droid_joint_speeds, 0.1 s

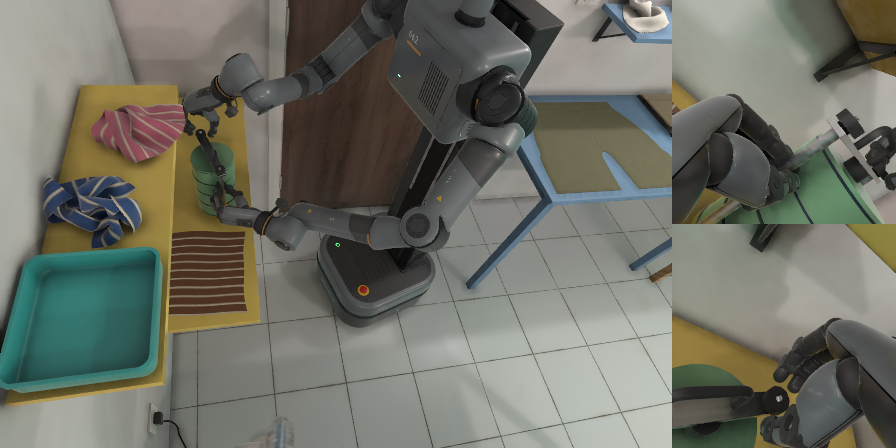R joints 27 19 -23 100 -6 -97 59, 624 -209 234, 4 -3 -100, 84 -54 5, 34, tips 17 21 124, 26 72 125, 6 72 124, -13 40 66. L joints 42 29 -77 73 66 28 79, 617 -77 148, 2 -100 1, -100 -2 0, 0, tips 17 -41 123, 24 -53 124, 6 -50 124, -13 -54 121. Torso joints 716. Base. Camera 768 619 1026, -36 -45 -82, -88 45 14

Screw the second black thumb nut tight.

[-0.14, 0.17, 0.07, 0.21, 0.36, 0.33, -0.55, 0.64, 0.000, 0.000, 0.000, 0.000, 0.000, 0.000, 0.000, 0.000, 0.000, 0.000, 0.000, 0.000, 0.00, 0.00, 0.00, 0.00, 0.00, 0.00, 0.00, 1.00, 0.000, 0.000, 0.000, 0.000, 0.000, 0.000, 0.000, 0.000, 0.000, 0.000, 0.000, 0.000, 0.000, 0.000, 0.000, 0.00]
